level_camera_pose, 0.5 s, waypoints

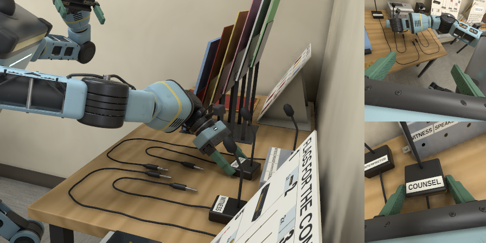R 168 416 881, 69 61 -40, -51 1 -86, 79. L -293 80 1144, 46 50 -73, -79 -14 -59, 110. Camera 434, 2 33 94, 100 -6 0
R542604470569561460449501414079 L427520536546550427421486441110

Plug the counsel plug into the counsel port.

R543604473569561460449501414065
